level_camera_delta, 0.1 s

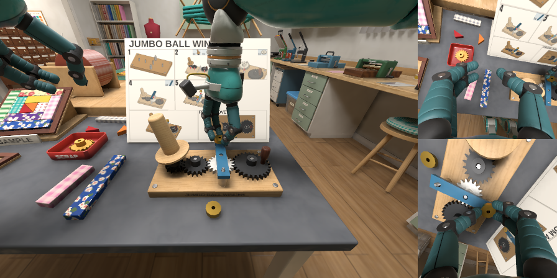R 26 179 296, 0 100 0, -52 0 85, 16, tips 0 -18 145, 12 16 147, -12 16 146. L -244 49 265, -1 81 58, 99 -7 10, 31, tips 0 25 146, 12 -24 147, -12 -23 146. Base. Head 0 32. Camera 250, 0 53 85, 100 0 0

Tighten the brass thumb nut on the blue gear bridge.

R499499499500561500485t500510496i500492497m500494498 L500500500500500500501t500500500i500501500m500500500 B500500500
